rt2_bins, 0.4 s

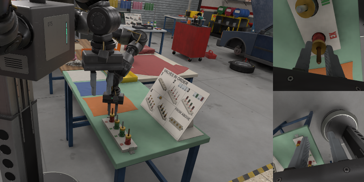R 419 -291 412, 0 0 -100, -87 -50 0, 36. L 358 156 68, 0 0 -100, -99 -13 0, 25. Base. Camera 593 -883 697, -10 91 -41, 98 16 11

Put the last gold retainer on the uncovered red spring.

0 128 128 128 128 128 128 172 128 128 128 128 128 128 151 128 128 128
